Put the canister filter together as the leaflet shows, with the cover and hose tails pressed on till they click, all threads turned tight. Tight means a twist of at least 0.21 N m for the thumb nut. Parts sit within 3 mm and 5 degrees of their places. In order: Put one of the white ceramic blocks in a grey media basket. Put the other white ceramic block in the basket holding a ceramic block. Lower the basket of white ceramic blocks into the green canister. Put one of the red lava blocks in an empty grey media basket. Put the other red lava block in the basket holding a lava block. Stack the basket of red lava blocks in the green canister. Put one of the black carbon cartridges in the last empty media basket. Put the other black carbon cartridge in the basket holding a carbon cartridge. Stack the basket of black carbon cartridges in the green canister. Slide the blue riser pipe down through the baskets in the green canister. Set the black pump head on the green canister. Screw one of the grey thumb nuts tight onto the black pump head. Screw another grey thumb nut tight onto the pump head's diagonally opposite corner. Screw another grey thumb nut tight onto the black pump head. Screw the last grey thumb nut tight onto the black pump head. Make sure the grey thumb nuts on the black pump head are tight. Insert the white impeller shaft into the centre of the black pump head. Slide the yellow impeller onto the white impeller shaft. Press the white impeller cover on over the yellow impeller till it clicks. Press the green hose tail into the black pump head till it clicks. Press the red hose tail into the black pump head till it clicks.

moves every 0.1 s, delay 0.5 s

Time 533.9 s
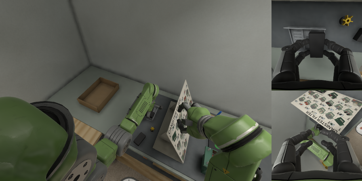C546 R547603313499577564493564423025t518480647i518520646m482520647r482480647e548617228 L521684368503600508454508411036t518526646i518474646m482474646r482526646e480625298

L500503500
hold
hold
hold
Lt500487497i500519494m500519494r500482495
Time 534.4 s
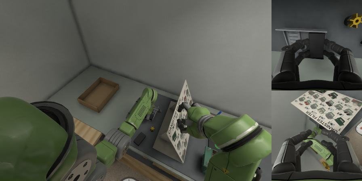C546 R547603313499577564493564423025t518480647i518520646m482520647r482480647e548617228 L521692368504600509454510412036t518526646i518474646m482474646r482526646e478629296

Lt500496499i500507499m500507499r500494499
Lt500501500i500499500m500499500r500501500
Lm500499500
Lt500501500i500498500m500498500r500501500
Lt500502500r500501500
Li500499500
hold
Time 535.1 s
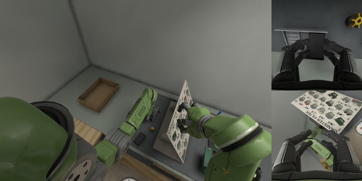C546 R547603313499577564493564423025t518480647i518520646m482520647r482480647e548617228 L521693368504599509454510412037t518526647i518473646m482474646r482527647e479629296

L500498499
L500491499
L500483499
L499474500m500499500r500501500
L499469498500501500500t500502500i500498500m500497500r500503500
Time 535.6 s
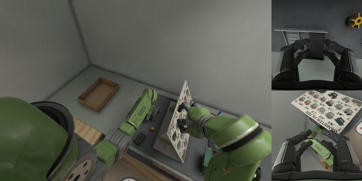C546 R547603313499577564493564423025t518480647i518520646m482520647r482480647e548617228 L521693368504599509454510412043t518529647i518471647m482471647r482529647e479629296

L497470492500509501500t500506500i500494500m500493500r500507500
L495477485500518503500m500494500r500506500
L493487478499528504500
L491496472499535504500
L490500470499537504500
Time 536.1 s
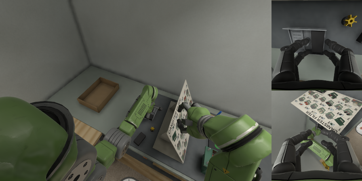C546 R547603313499577564493564423025t518480647i518520646m482520647r482480647e548617228 L521684368505599510454511412043t518530647i518470647m482471647r482529647e479628296

L491500471498537504500
L491500471498538503500
L490500472498538503500
L490499472498538503500
L491499472499538502500
